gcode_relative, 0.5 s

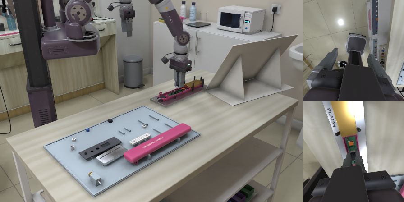R 474 -285 60, -1 0 -100, 38 -93 -1, 15. L 334 108 235, 0 0 -100, 0 -100 0, 94. Base. Camera -70 -1414 572, 30 85 -43, 94 -34 0

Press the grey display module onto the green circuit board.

T1 G91 G1 X-0.6 Y0.1 Z-3.2 A0.0 B0.0 C0.0 S0.0
T2 G91 G1 X-0.3 Y-0.3 Z0.1
